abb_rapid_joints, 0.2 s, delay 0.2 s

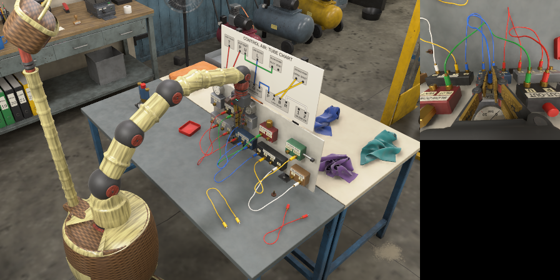R joints 10 39 13 52 0 75 2, 774 -138 230, -1 0 -100, 22 98 -1, 11. Torso joints 169. Base. Camera -584 -1046 1394, 61 50 -61, 62 -78 -2
MoveAbsJ [10.5,39.4,12.9,52.5,-0.3,75.5,2.2], vmax, fine, tool0;
g_MoveTo 11.2;
Set_torso [168.6];
Set_base [0.0,0.0,0.0];

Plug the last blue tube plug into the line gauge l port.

MoveAbsJ [10.5,40.3,12.5,51.3,-0.4,75.0,2.3], vmax, fine, tool0;
g_MoveTo 0.4;
Set_base [0.1,-0.1,0.0];
